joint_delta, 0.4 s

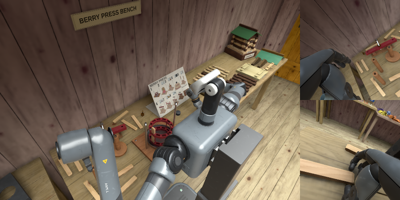R joints 10 80 -36 87 -101 101 21, 315 -488 1, 0 -26 -97, -98 18 -5, 21, tips 17 20 108, 26 72 109, 6 44 75, -13 40 66. L joints -38 72 102 124 111 -113 16, 239 480 495, 0 0 -100, -100 0 0, 96, tips 17 13 122, 29 -106 123, 6 -107 125, -18 -107 121. Torso joints 722. Base. Camera -183 522 1057, 57 -50 -66, -66 -75 -1

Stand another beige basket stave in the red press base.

R500498499498498498499493t500505500i499495500m500500499r500500500
